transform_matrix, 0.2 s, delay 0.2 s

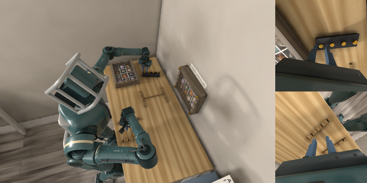R 272 -19 122, 2 -1 -100, -95 31 -2, 31. L 428 585 64, 0 1 -100, 90 -44 0, 27. Base. Camera 284 -539 1180, 4 62 -78, 100 -7 0
right matrix: -0.313 -0.950 0.019 0.272 -0.950 0.313 -0.007 -0.019 0.001 -0.021 -1.000 0.122; gripper: 0.031
left matrix: 0.443 0.896 0.001 0.428 0.896 -0.443 0.005 0.585 0.005 -0.001 -1.000 0.064; gripper: 0.027
base: 0.000 0.000 0.000

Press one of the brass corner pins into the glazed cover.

right matrix: -0.313 -0.950 0.019 0.272 -0.950 0.313 -0.007 -0.020 0.001 -0.021 -1.000 0.122
left matrix: 0.445 0.896 0.001 0.427 0.896 -0.445 0.004 0.585 0.004 -0.001 -1.000 0.044
